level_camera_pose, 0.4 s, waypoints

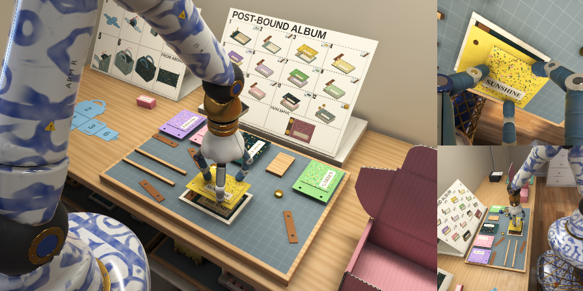R 9 573 576, 0 100 0, 83 0 -56, 64, tips 0 -38 146, 36 19 147, -36 19 146. Base. Camera 658, 0 63 78, 100 0 0
R502643394500600500583500444064t500500500i500500500m500500500 B500500500

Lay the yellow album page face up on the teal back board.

R501645394500600500583500444049t500503499i491497498m510497498
